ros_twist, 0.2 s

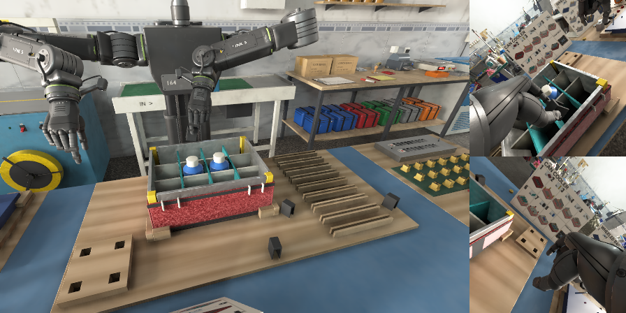R 493 -296 206, 0 0 -100, 100 0 0, 32, tips 13 8 104, 13 70 105, 5 37 62, -8 34 55, -18 33 50. L 402 -26 193, -3 -16 -99, -97 25 -1, 8, tips 18 -24 104, 13 -51 106, 6 -38 52, -8 -36 47, -18 -35 43. Base. Camera 1034 -86 482, -82 25 -52, 28 96 1

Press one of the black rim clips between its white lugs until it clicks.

right_twist: {linear: {x: 0.000, y: -0.003, z: -0.001}, angular: {x: 0.00, y: 0.00, z: 0.00}}
right_gripper: {position: 0.032}
right_thumb: {thumb_x: 0.000, thumb_y: 0.000, thumb_z: 0.000}
right_index: {index_x: 0.000, index_y: 0.000, index_z: 0.000}
right_middle: {middle_x: 0.000, middle_y: 0.000, middle_z: 0.000}
right_ring: {ring_x: 0.000, ring_y: 0.000, ring_z: 0.000}
right_little: {little_x: 0.000, little_y: 0.000, little_z: 0.000}
left_twist: {linear: {x: -0.044, y: -0.187, z: -0.005}, angular: {x: -0.10, y: 0.07, z: 0.55}}
left_gripper: {position: 0.000}
left_thumb: {thumb_x: -0.005, thumb_y: 0.003, thumb_z: 0.000}
left_index: {index_x: 0.000, index_y: 0.000, index_z: 0.000}
left_middle: {middle_x: 0.000, middle_y: 0.000, middle_z: 0.000}
left_ring: {ring_x: 0.000, ring_y: 0.000, ring_z: 0.000}
left_little: {little_x: 0.000, little_y: 0.000, little_z: 0.000}
cmd_vel: {linear: {x: 0.000, y: 0.000}, angular: {z: 0.00}}
